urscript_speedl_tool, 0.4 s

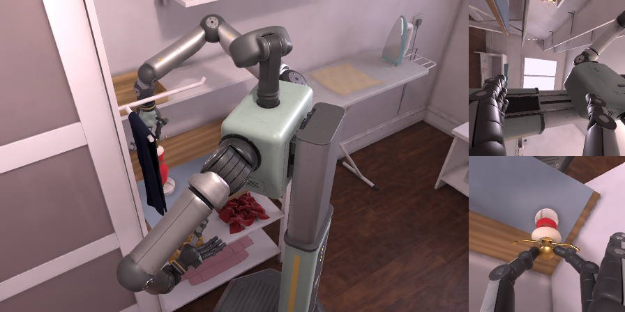R -343 980 1309, 0 100 0, -50 0 -86, 23, tips 0 -22 145, 23 100 132, 0 19 147, -23 103 129. L -102 1139 953, 69 -30 66, -28 -95 -15, 126, tips 0 76 145, 23 -74 147, 0 -74 147, -23 -74 147. Base. Camera 2004, -1 63 77, 100 2 0

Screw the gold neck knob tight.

speedl(in_tool([-0.001, 0.000, 0.001, 0.00, 0.00, 0.70]), a=5) # right
rq_move(242) # right
set_thumb([0.000, 0.006, -0.009]) # right
set_index([0.000, -0.022, 0.017]) # right
set_middle([0.000, -0.022, -0.013]) # right
set_ring([0.000, -0.015, 0.012]) # right
speedl(in_tool([0.000, 0.000, 0.000, 0.00, 0.00, 0.00]), a=5) # left
rq_move(0) # left
set_thumb([0.000, 0.000, 0.000]) # left
set_index([0.000, 0.000, 0.000]) # left
set_middle([0.000, 0.000, 0.000]) # left
set_ring([0.000, 0.000, 0.000]) # left
set_base([0.000, 0.000, 0.000])
